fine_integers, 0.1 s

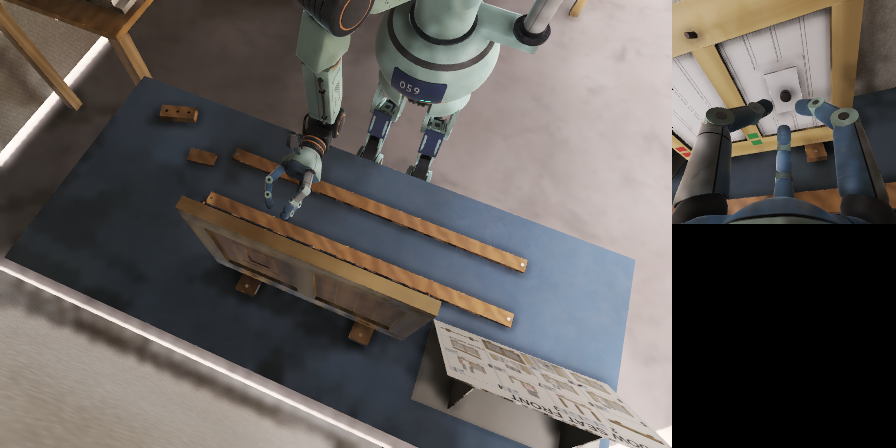R 558 -160 200, 100 1 -1, 0 -72 -70, 31, tips 0 -23 147, 20 11 147, -20 12 147. Base. Camera 871 76 1026, -36 -13 -92, -39 92 3
55846,-15954,19978,-17801,7128,-17530,3084,0,-2344,14657,2023,1143,14665,-2044,1175,14696,0,0,0

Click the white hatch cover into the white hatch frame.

55609,-15975,20110,-17770,7094,-17544,3081,0,-2318,14696,2052,1171,14678,-1966,1182,14617,4,0,0
